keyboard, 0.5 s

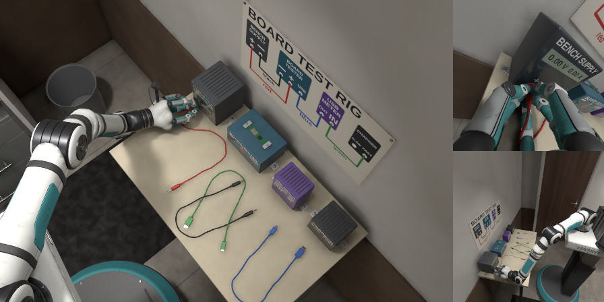R -117 1329 719, 87 27 41, 33 30 -90, 4, tips 0 -9 146, 12 3 144, -1 12 145, -9 5 146, -7 -5 146. Base. Camera 1369, -1 92 39, 100 1 0

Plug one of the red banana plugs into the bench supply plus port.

> d9 f1 w7 z37 index 0 0 1 middle 0 1 0 little -1 1 1
